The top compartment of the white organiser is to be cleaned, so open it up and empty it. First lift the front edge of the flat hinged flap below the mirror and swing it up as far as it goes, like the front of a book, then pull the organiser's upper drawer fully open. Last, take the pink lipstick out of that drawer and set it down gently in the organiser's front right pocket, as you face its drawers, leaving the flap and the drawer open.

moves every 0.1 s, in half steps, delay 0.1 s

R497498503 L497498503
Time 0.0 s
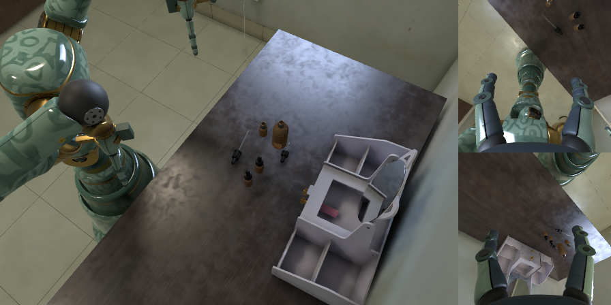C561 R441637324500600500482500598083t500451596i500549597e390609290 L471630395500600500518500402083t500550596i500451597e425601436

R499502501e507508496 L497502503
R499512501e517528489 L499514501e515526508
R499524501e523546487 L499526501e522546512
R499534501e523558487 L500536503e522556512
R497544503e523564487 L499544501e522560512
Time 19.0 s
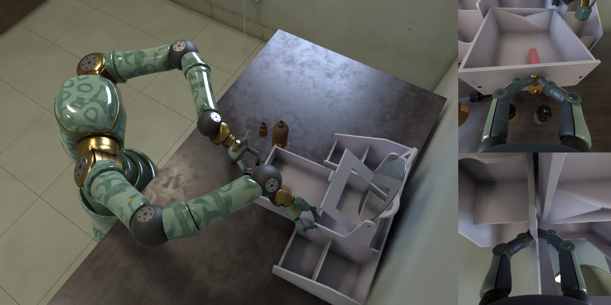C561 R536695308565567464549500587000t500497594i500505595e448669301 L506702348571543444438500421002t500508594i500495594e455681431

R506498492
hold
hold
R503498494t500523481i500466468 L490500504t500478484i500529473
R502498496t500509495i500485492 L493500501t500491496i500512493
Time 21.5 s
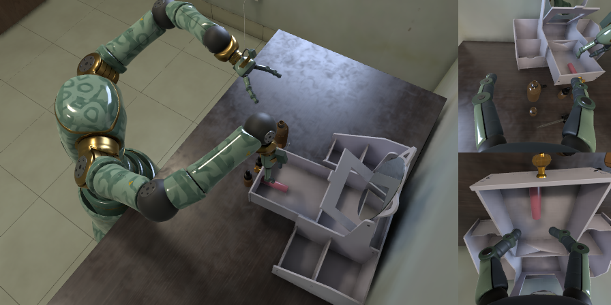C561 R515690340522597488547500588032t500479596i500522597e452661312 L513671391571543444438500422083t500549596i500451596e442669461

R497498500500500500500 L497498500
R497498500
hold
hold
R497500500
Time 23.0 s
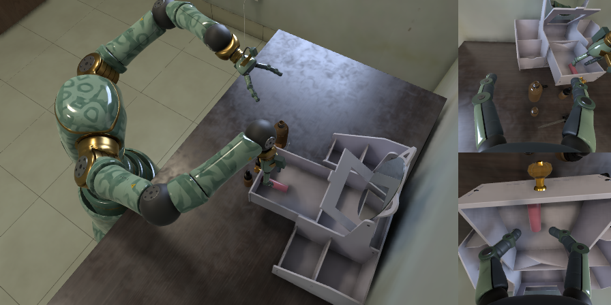C561 R515701340521597488548500587032t500479596i500522597e453664310 L513671391571543444438500422083t500549596i500451596e442669461

R496542501
R496534501
R499522501
R499508501
hold
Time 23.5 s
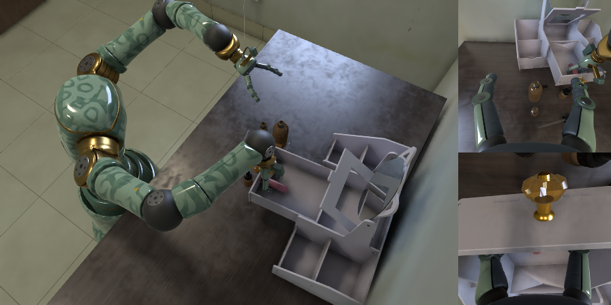C561 R515708340521597488549500587032t500479596i500522597e453667309 L513671391571543444438500422083t500549596i500451596e442669461

R497498500
Rt500505500i500495500
hold
Rt500505500i500495500
Rt500505500i500495500
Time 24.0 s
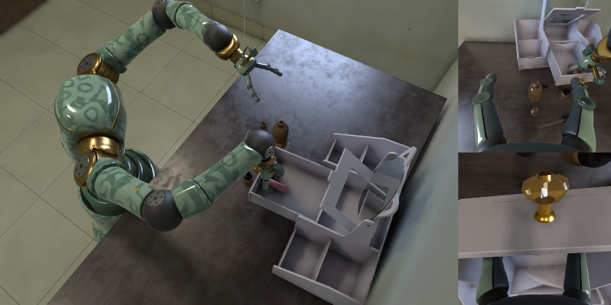C561 R515708340521597488549500587023t500484596i500517597e453667309 L513671391571543444438500422083t500549596i500451596e442669461

Rt500505500i500495500
Rt500505500i500495500
Rt500502500i500498500
Rt500506498i500489496
Rt500512495i500480491
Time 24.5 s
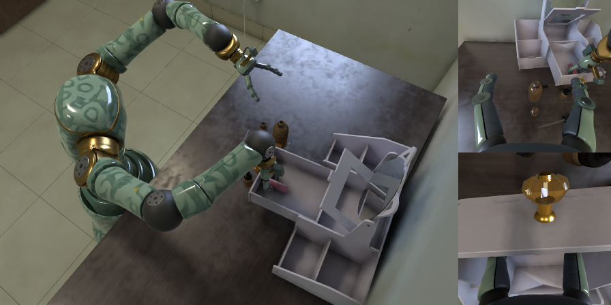C561 R515708340521597488549500587016t500487597i500514597e453667309 L513671391571543444438500422083t500549596i500451596e442669461

Rt500516492i500476487
Rt500516492i500478488
Rt500517491i500478488
Rt500516492
hold
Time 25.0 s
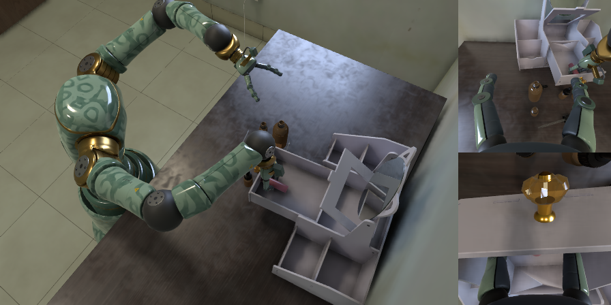C561 R515708340521597488549500587012t500489596i500512596e453667309 L513671391571543444438500422083t500549596i500451596e442669461

hold
R500484500e505504506
R501468499
R502450496
R503430492499500499500
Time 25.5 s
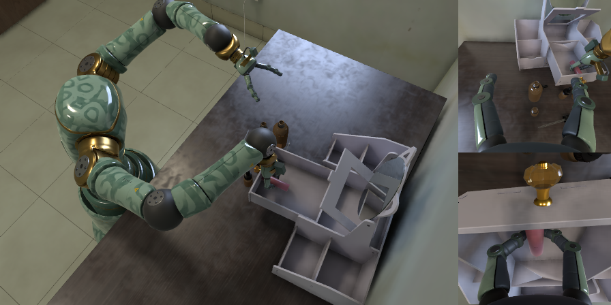C561 R516702339521597488549500587012t500489596i500512596e453665310 L513671391571543444438500422083t500549596i500451596e442669461

R499418479
R491418462499500496500
R482440440
R477468420497498497500
R480496409497498497500
